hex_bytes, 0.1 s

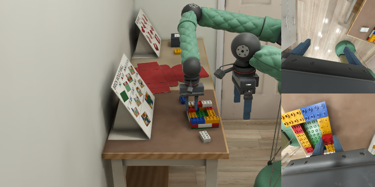R 194 833 1544, 0 100 0, -100 0 -2, 30. L 299 582 1065, 0 100 0, -1 0 100, 110. Camera 894, -3 43 90, 100 6 0

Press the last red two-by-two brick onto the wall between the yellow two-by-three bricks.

7FF802800800800803CF88087FC807800800803000
